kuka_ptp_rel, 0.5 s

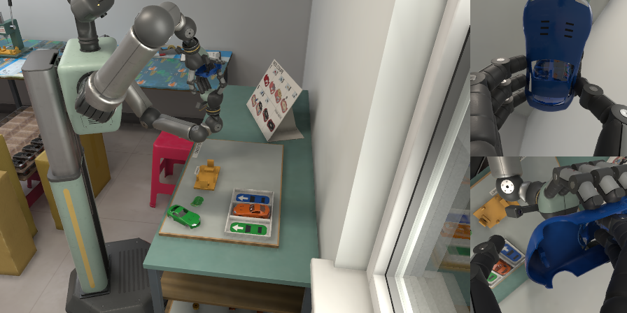R joints 145 29 -106 124 -56 26 154, 441 -18 417, 29 27 -92, 69 60 40, 105, tips 0 -62 145, 23 61 147, 0 61 147, -23 103 129. L joints 23 1 -50 85 67 71 63, 477 32 432, -4 1 100, 69 -72 3, 52, tips 0 38 144, 23 -31 146, 0 -32 146, -23 -32 146. Torso joints 772. Base. Camera 223 -1397 995, 20 81 -55, 97 -23 2

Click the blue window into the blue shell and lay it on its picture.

R: PTP_REL {A1 2.55, A2 0.71, A3 0.63, A4 -4.05, A5 -1.14, A6 5.83, A7 -5.35}
R: GRIP(99.2)
R: SET_index({index_x 0.0, index_y 4.3, index_z -1.7})
R: SET_middle({middle_x 0.0, middle_y 4.1, middle_z -1.5})
L: GRIP(37.4)
